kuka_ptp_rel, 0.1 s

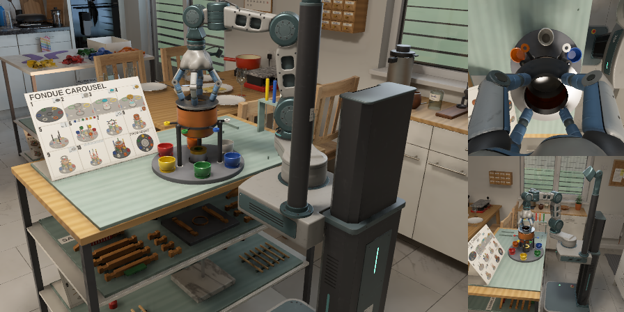R joints 32 -70 0 92 0 88 -97, 454 111 263, 0 0 -100, -71 71 0, 83, tips 0 -50 157, 51 0 157, 0 52 158, -51 0 158. Torso joints 588. Base. Camera -762 990 673, 70 -60 -39, -65 -76 1

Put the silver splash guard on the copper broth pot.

PTP_REL {A1 0.23, A2 -0.29, A3 -0.14, A4 0.77, A5 -0.09, A6 -0.64, A7 0.15}
GRIP(68.0)
